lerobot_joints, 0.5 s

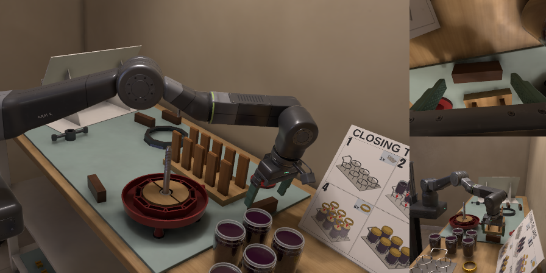R joints 34 82 9 13 96 63, 680 -430 68, 2 24 -97, -99 10 0, 110. Torso joints 520. Base. Camera -44 -929 600, 63 66 -40, 75 -66 10
{"j1.pos": 33.5, "j2.pos": 81.6, "j3.pos": 8.8, "j4.pos": 12.6, "j5.pos": 96.2, "j6.pos": 62.9, "grip.pos": 100, "t1.pos": 520.4, "forward.pos": 0.0, "left.pos": 0.0, "turn_left.pos": 0.0}

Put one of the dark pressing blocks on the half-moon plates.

{"j1.pos": 33.4, "j2.pos": 83.3, "j3.pos": 9.5, "j4.pos": 12.6, "j5.pos": 93.8, "j6.pos": 62.4, "grip.pos": 100, "t1.pos": 520.5, "forward.pos": -0.2, "left.pos": 0.0, "turn_left.pos": 0.0}
